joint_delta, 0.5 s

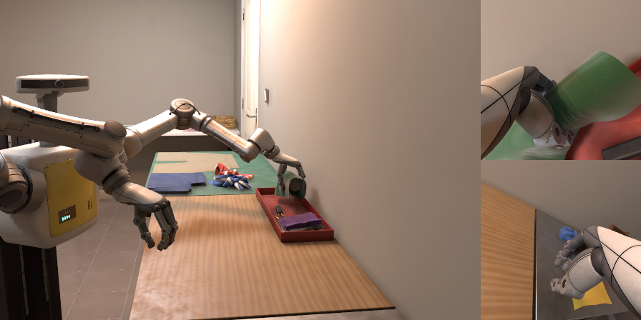R joints 137 81 -123 127 -108 52 -101, 536 -231 183, 17 0 -99, 99 0 17, 22, tips 15 32 134, 25 69 135, 7 70 135, -12 70 132. L joints 97 94 -118 95 62 -34 66, 670 642 97, 13 5 -99, -90 -41 -14, 42, tips 12 -12 133, 25 -70 136, 7 -70 136, -12 -74 132. Torso joints 557. Base. Camera 997 -1060 571, -30 93 -21, 95 31 1

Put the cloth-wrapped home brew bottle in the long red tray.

R500501500501500500500501t500500500i500500500r500500500 L475486502485480519521485t503465494i498522493m499512495r500505498 B500500500
